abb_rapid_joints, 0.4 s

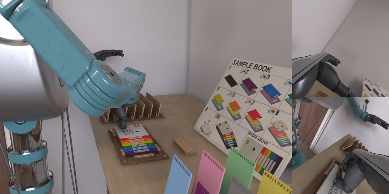R joints 40 32 -72 104 65 -55 -36, 319 -30 26, 0 0 -100, -7 100 0, 4, tips 17 33 106, 18 61 107, 6 43 74. L joints -43 43 12 121 18 26 93, 347 293 241, 54 -84 -6, -80 -49 -34, 96, tips 15 12 123, 21 -106 124, 4 -106 125. Torso joints 417. Base. Camera 151 -943 384, 27 93 -25, 96 -28 -1
T_ROB_R: MoveAbsJ [39.9,32.1,-72.0,103.8,65.1,-55.2,-35.7], vmax, fine, tool0;
T_ROB_R: g_MoveTo 4.0;
T_ROB_R: Set_thumb [17.3,32.8,105.9];
T_ROB_R: Set_index [18.1,60.5,107.4];
T_ROB_R: Set_middle [6.5,43.2,73.9];
T_ROB_L: MoveAbsJ [-43.4,42.8,12.3,121.1,18.0,25.8,92.7], vmax, fine, tool0;
T_ROB_L: g_MoveTo 96.0;
T_ROB_L: Set_thumb [15.1,11.9,123.1];
T_ROB_L: Set_index [21.2,-105.6,124.3];
T_ROB_L: Set_middle [4.1,-106.2,125.3];
Set_torso [417.1];
Set_base [0.0,0.0,0.0];

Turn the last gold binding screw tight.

T_ROB_R: MoveAbsJ [21.4,30.7,-61.2,116.2,22.6,-60.3,13.5], vmax, fine, tool0;
T_ROB_R: g_MoveTo 0.0;
T_ROB_R: Set_thumb [18.7,42.8,100.3];
T_ROB_R: Set_index [20.2,47.7,101.3];
T_ROB_R: Set_middle [6.5,43.3,68.8];
T_ROB_L: MoveAbsJ [-43.3,42.8,12.1,121.1,17.9,25.8,92.6], vmax, fine, tool0;
Set_base [-0.2,-0.1,0.0];
